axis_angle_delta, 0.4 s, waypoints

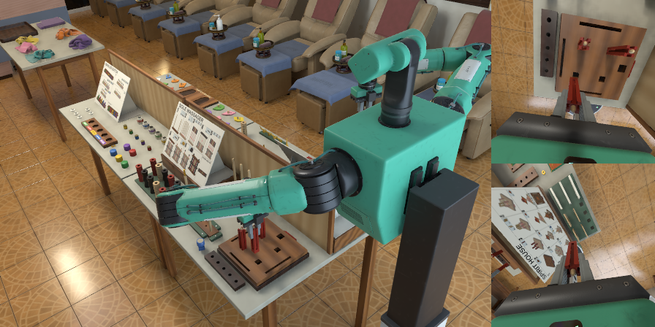R 450 -366 1318, 0 0 -100, -30 -95 0, 22. L 450 195 1022, -1 1 -100, 0 -100 -1, 22. Base. Camera -541 856 2166, 69 -45 -57, -58 -81 -7

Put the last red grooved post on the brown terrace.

right position: 0.0 0.0 0.0; gripper: 1.3
left position: 0.0 -1.1 -3.8; rotation: -0.05 -0.28 0.96 1.1; gripper: 1.3
base: 0.0 0.0 0.0
